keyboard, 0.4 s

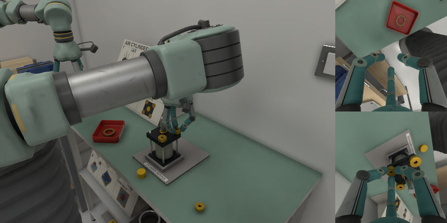R 18 425 635, 0 100 0, -96 0 26, 17, tips 0 -16 147, 15 8 147, -14 9 146. L -347 347 823, 0 100 -1, 70 0 -71, 34, tips 0 25 146, 21 -13 147, -22 -13 147. Base. Camera 566, -1 50 86, 100 3 0

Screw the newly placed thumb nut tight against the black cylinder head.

R> r9 e1 x1
